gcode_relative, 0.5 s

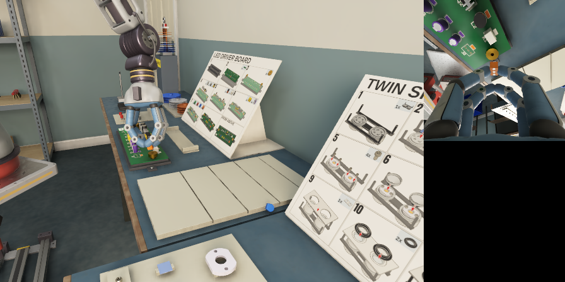R 516 -311 75, -28 -17 -94, 25 -96 10, 8, tips 18 -12 146, 18 12 146, -18 6 144, -18 -5 144. Base. Camera -45 -692 339, 87 32 -37, 35 -94 0

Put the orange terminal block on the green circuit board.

G91 G1 X10.0 Y36.7 Z-10.6 A3.7 B4.3 C25.7 S0.0
